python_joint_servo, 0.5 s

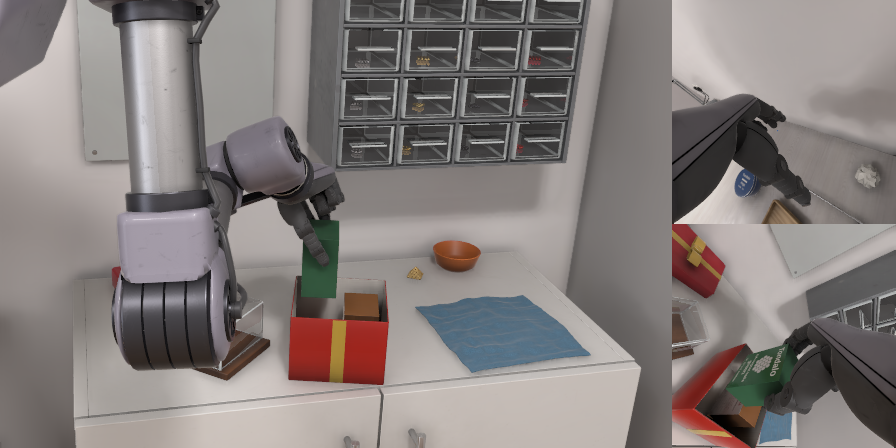R joints -23 7 123 -19 -53 -4, 379 -363 183, 19 -44 -88, 98 11 15, 65, tips 15 7 124, 24 87 125, 5 87 125, -12 42 56, -28 40 51. L joints -11 -2 111 -35 -82 71, 370 352 143, 9 -4 -100, -33 -94 0, 96, tips 15 12 123, 26 -105 124, 5 -106 125, -16 -106 122, -40 -102 103. Torso joints 601. Base. Camera -756 -413 666, 93 2 -37, 5 -100 5
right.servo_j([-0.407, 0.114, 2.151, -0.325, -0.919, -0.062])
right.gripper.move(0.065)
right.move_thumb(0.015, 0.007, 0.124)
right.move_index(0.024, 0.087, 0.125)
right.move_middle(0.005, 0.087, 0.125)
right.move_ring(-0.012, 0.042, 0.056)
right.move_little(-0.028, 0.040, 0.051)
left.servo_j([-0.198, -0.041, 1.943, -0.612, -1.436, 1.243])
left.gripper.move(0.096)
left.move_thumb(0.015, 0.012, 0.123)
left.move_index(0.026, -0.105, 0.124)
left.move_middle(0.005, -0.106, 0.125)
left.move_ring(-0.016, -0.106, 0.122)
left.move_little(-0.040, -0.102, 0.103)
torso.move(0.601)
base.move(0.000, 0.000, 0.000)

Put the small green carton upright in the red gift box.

right.servo_j([-0.403, 0.104, 1.981, -0.371, -0.777, 0.004])
right.gripper.move(0.050)
right.move_thumb(0.016, 0.019, 0.124)
right.move_index(0.024, 0.082, 0.125)
right.move_middle(0.005, 0.080, 0.124)
right.move_little(-0.027, 0.040, 0.051)
left.servo_j([-0.198, -0.042, 1.942, -0.613, -1.436, 1.243])
